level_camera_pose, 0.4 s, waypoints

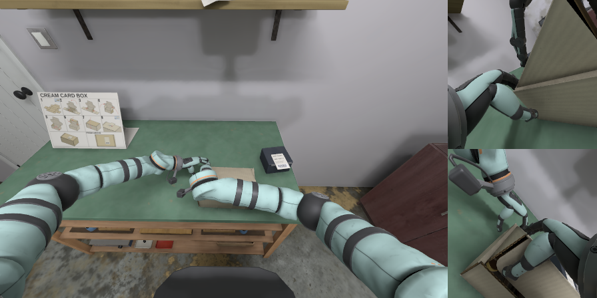R -68 544 360, -1 99 15, -4 -15 99, 81, tips 13 -6 102, 17 90 104, 3 90 105. L -94 597 441, 42 91 2, -74 36 -57, 49, tips 12 -9 105, 17 -70 105, 4 -70 105. Base. Head 1 44. Camera 1487, 0 72 70, 100 0 0
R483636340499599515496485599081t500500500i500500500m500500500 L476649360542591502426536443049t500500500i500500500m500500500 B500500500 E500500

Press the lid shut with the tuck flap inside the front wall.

R483639338500600499496501600069t500502501i500496502m500496501 L476649360542591502426536443048i501501499m500500501 B500501500
